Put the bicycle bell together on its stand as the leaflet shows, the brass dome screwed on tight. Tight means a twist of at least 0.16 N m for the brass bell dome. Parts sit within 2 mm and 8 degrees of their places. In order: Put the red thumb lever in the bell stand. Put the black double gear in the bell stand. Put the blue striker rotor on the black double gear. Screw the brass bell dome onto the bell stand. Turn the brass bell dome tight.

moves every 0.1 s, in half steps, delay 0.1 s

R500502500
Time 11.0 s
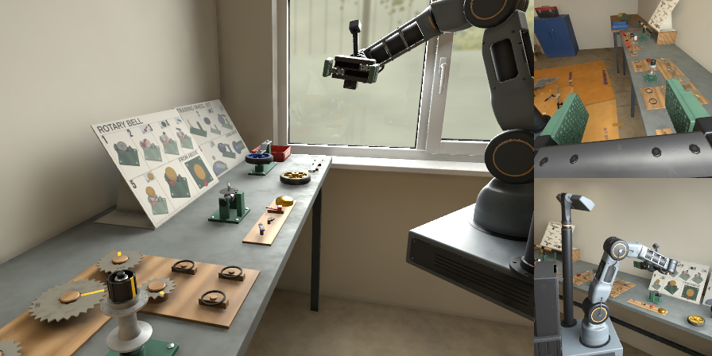C516 R546500465463507407408486536094e618468452

B500500502
B500500508
B500500517
B500500527
B500500536
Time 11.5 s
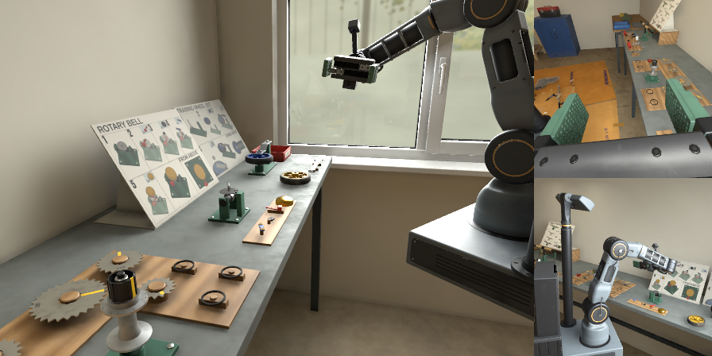C516 R545500464465507407407486534094e617468452

R499502498 B500500543
B500500550
B500500557
B500500564
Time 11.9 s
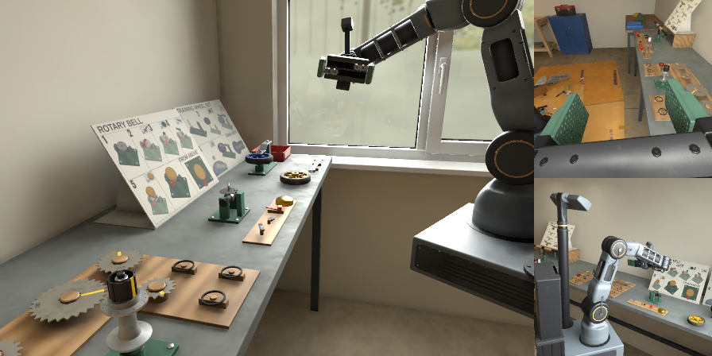C516 R540500450478507403403486521094e613468448

B500500570
B500500574
B500500578
R501502497 B500500581
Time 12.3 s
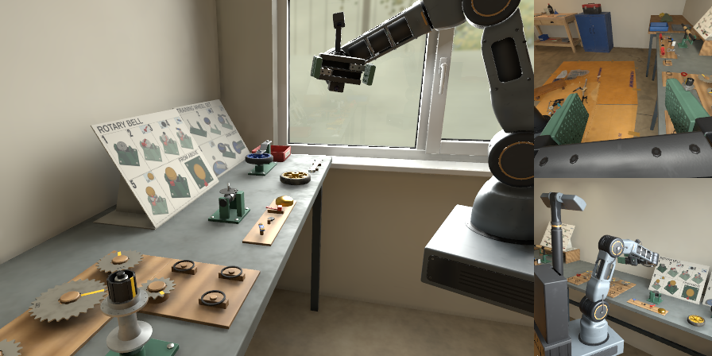C516 R537500431496507400401486503094e609468443

B500500585
B500500588
B500500588
B500500587
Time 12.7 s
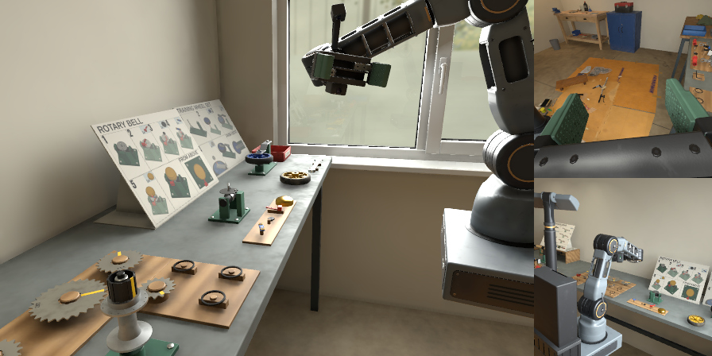C516 R539500406519507402403486480094e606468434

B500500585
B500500584
B500500581
B500500577
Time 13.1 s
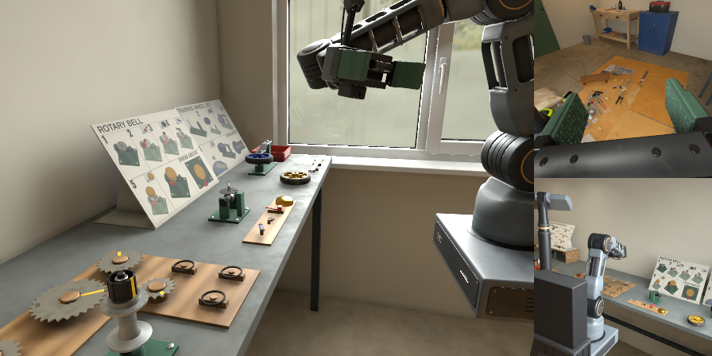C516 R546500381543507410411486456094e604468425

B500500572
B500500567
R498502501 B500500561
B500500554
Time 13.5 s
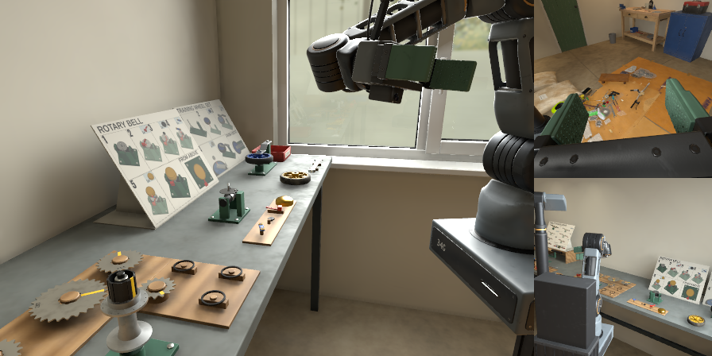C516 R557500362561507421422486439094e604468417

B500500548
R501502502 B500500540
B500500531
R499502503 B500500522
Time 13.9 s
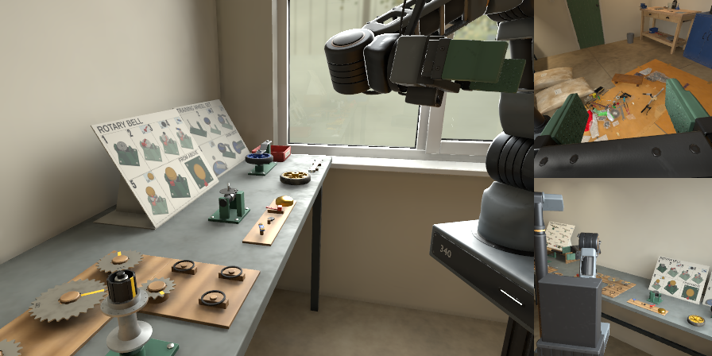C516 R566500350572507431432486428094e605468412

B500500513
B501500505
R498502501 B507500501
B519500499
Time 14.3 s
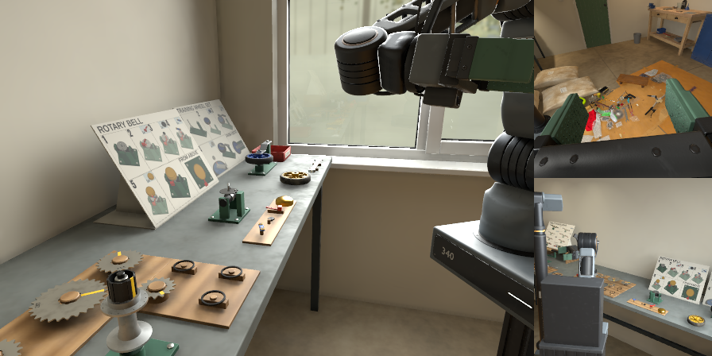C516 R569500347575507434435486425094e606468410

B533500499
B544500499
B553500499
B561500499
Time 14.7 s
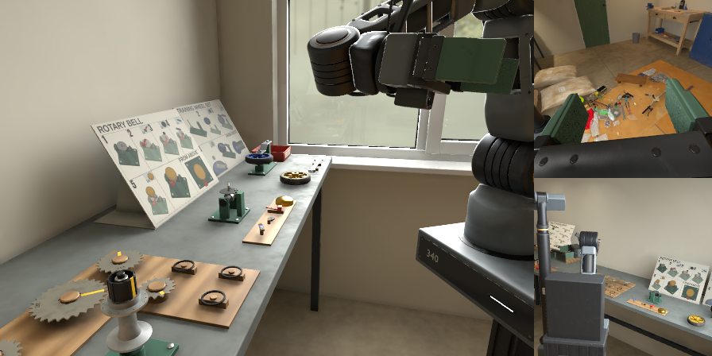C516 R557500345575507434435486425094e594468407

B565500499
B566500500
B564500500
B560500500
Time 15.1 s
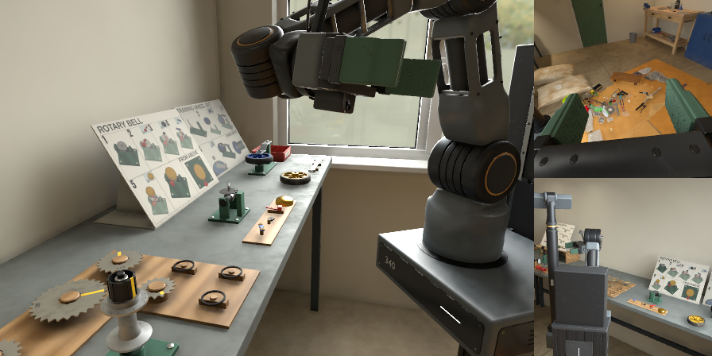C516 R532500338574507434435486425094e569468401

B553500499
B544500499
B532500500
B519500500
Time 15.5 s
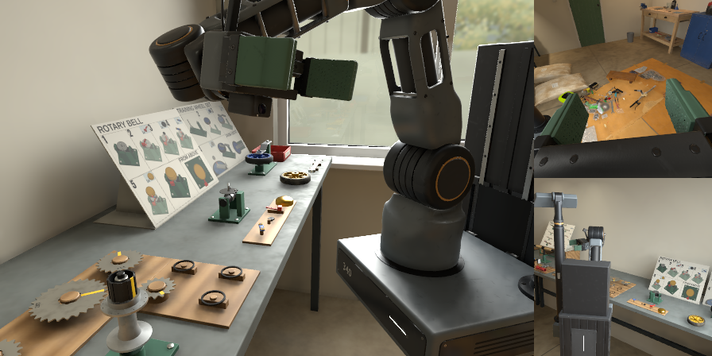C516 R509500333574507434435486426094e547468396

hold
hold
hold
hold
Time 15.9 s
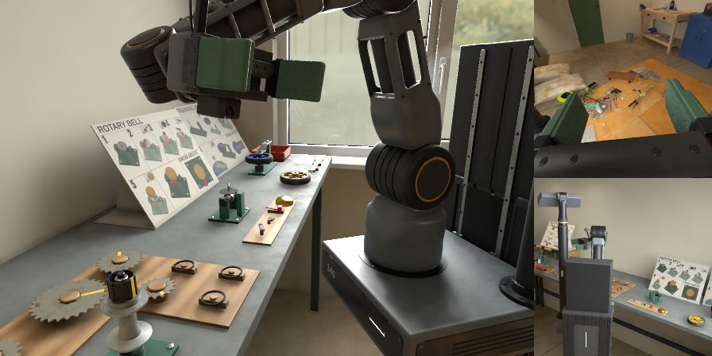C516 R504500332574507433435486426094e543468394

hold
hold
hold
hold
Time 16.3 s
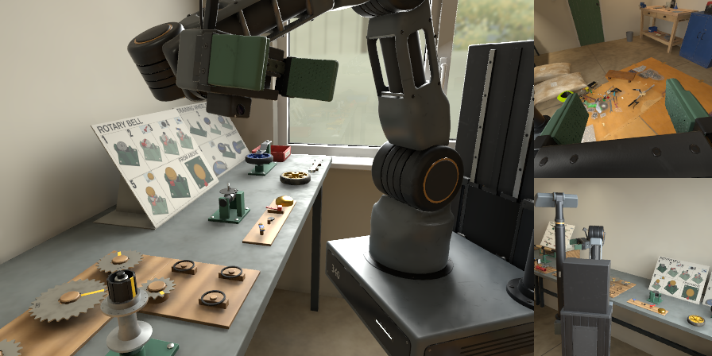C516 R506500331574507434435486425094e542468394

hold
hold
R488508508503506501460
R472516515506516499460
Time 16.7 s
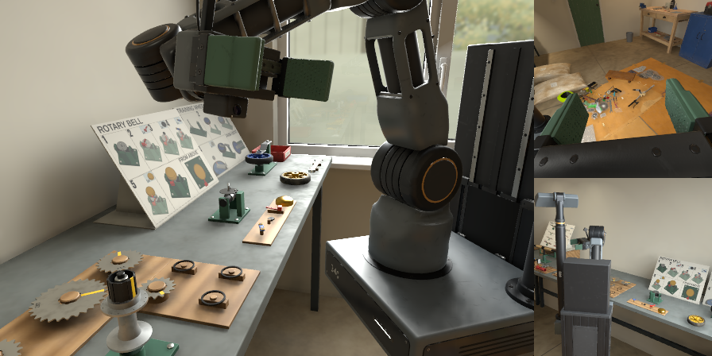C516 R505500332574507433435486426094e542468394

R448528530513530499460
R427540547517540499460
R412550567522550499465
R407556580525556497500
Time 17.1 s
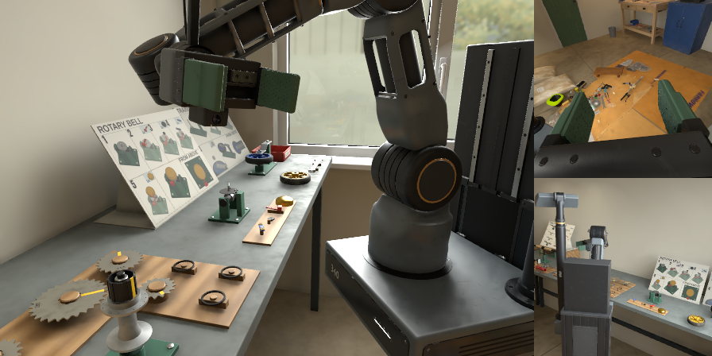C516 R495505338561512421422492438074e541468397

R408556593527558496500
R414556601526558495500
R424556607523556494500
R432556617523556492500
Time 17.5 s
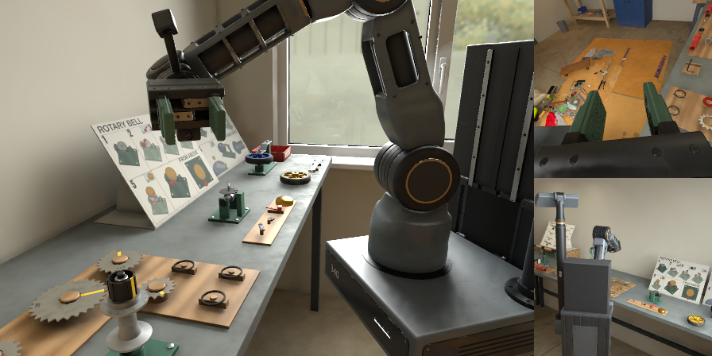C516 R474517359521528407402504479048e540468404

R443554621521556493500
R453554627523556492500
R465552630522554490500
R473552633520552491500
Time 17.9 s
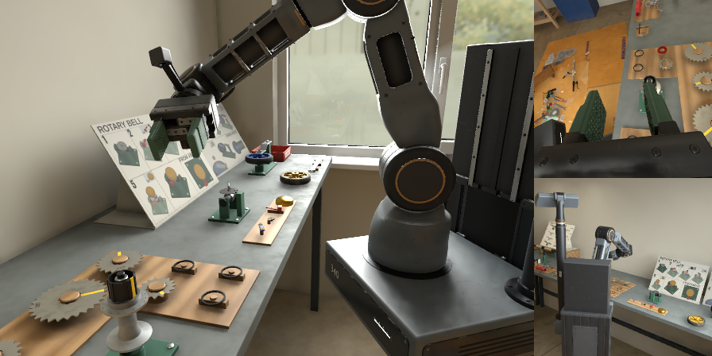C516 R463528385487542410402510518048e542468410

R483552635519552489500
R493550638519552489500
R506548634517550488500
R516546631517548488500
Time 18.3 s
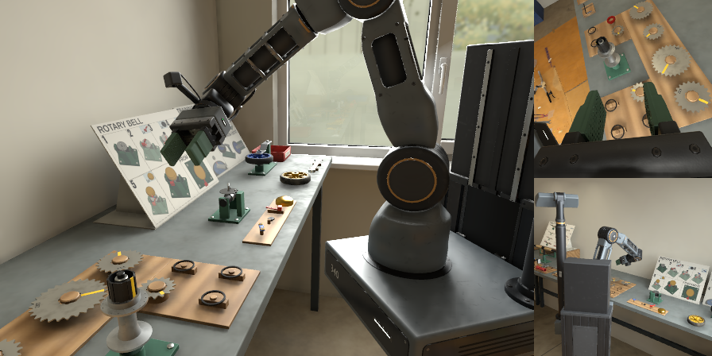C516 R460537410463553424414512550048e543468414

R526544633517550488500
R535544634517550488500
R546542630514550487500
R556542628514548487500
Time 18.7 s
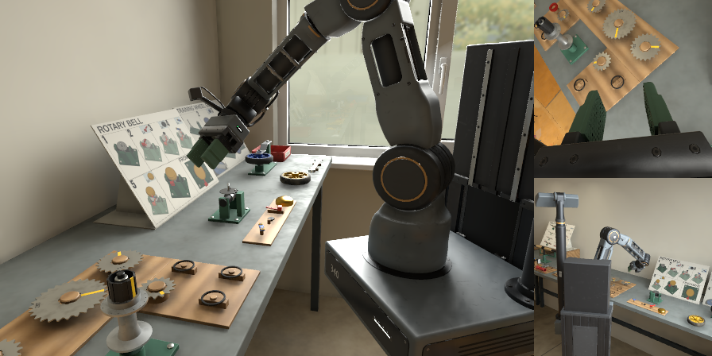C516 R466547441444565449441512580048e547468419

R567540623514548487500
R575540622513548485500
R583538614513548485500
R590538606513548485500
